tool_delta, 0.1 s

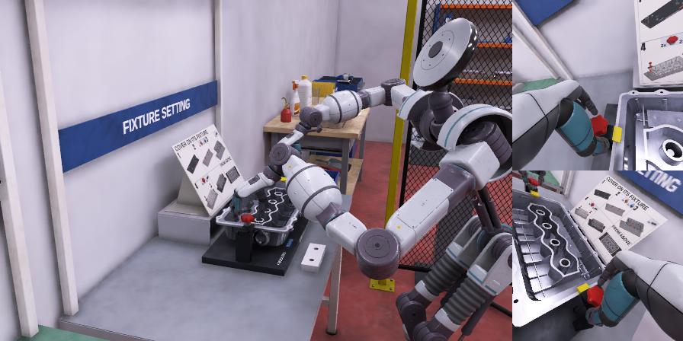R 152 649 2095, 0 100 0, -95 0 -32, 37, tips 22 19 153, 22 97 154, 9 54 93. L -21 653 1525, -3 99 14, 96 -1 30, 36, tips 22 -19 153, 22 -97 155, 9 -54 93. Base. Camera 832, 0 30 95, 100 -1 0

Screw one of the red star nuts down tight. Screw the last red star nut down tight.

R500500500500500500501t500500500i500501500m500500500 L500500500500485499501t500500500i500499500m500500500 B500500500
